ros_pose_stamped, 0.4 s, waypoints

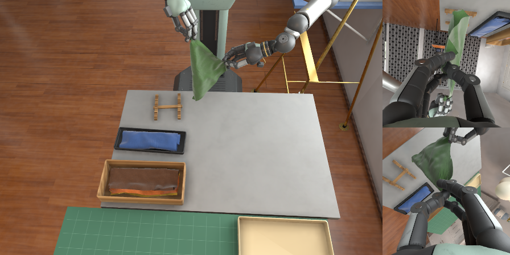R 607 -53 1181, 31 43 -85, 34 78 52, 0, tips 0 -2 144, 23 -8 143, 0 11 150, -23 -5 143. L 578 95 1023, 2 -90 -44, 100 5 -5, 0, tips 0 1 145, 23 7 143, 0 -14 149, -23 3 144. Base. Camera 1451 35 1870, -54 -7 -84, -7 100 -4
right_pose: {position: {x: 0.6073, y: -0.0527, z: 1.1810}, orientation: {x: 0.212, y: 0.937, z: 0.255, w: 0.109}}
right_gripper: {position: 0.0000}
right_thumb: {thumb_x: 0.0000, thumb_y: -0.0023, thumb_z: 0.1436}
right_index: {index_x: 0.0230, index_y: -0.0076, index_z: 0.1428}
right_middle: {middle_x: 0.0000, middle_y: 0.0109, middle_z: 0.1503}
right_ring: {ring_x: -0.0230, ring_y: -0.0045, ring_z: 0.1430}
left_pose: {position: {x: 0.5779, y: 0.0953, z: 1.0229}, orientation: {x: 0.576, y: 0.623, z: -0.379, w: 0.370}}
left_gripper: {position: 0.0000}
left_thumb: {thumb_x: 0.0000, thumb_y: 0.0014, thumb_z: 0.1448}
left_index: {index_x: 0.0230, index_y: 0.0065, index_z: 0.1432}
left_middle: {middle_x: 0.0000, middle_y: -0.0136, middle_z: 0.1495}
left_ring: {ring_x: -0.0230, ring_y: 0.0033, ring_z: 0.1437}
base: {forward: 0.0000, left: 0.0000, turn_left: 0.000}

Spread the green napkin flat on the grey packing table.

right_pose: {position: {x: 0.6025, y: -0.0549, z: 1.1729}, orientation: {x: 0.087, y: 0.959, z: 0.226, w: 0.144}}
right_gripper: {position: 0.0001}
right_thumb: {thumb_x: 0.0000, thumb_y: 0.0106, thumb_z: 0.1367}
right_index: {index_x: 0.0230, index_y: -0.0072, index_z: 0.1428}
right_middle: {middle_x: 0.0000, middle_y: -0.0088, middle_z: 0.1419}
left_pose: {position: {x: 0.5759, y: 0.1108, z: 1.0306}, orientation: {x: 0.599, y: 0.634, z: -0.333, w: 0.358}}
left_gripper: {position: 0.0005}
left_thumb: {thumb_x: 0.0000, thumb_y: -0.0133, thumb_z: 0.1364}
left_index: {index_x: 0.0230, index_y: 0.0064, index_z: 0.1432}
left_middle: {middle_x: 0.0000, middle_y: 0.0048, middle_z: 0.1423}
left_ring: {ring_x: -0.0230, ring_y: 0.0048, ring_z: 0.1429}
base: {forward: 0.0002, left: -0.0001, turn_left: 0.000}
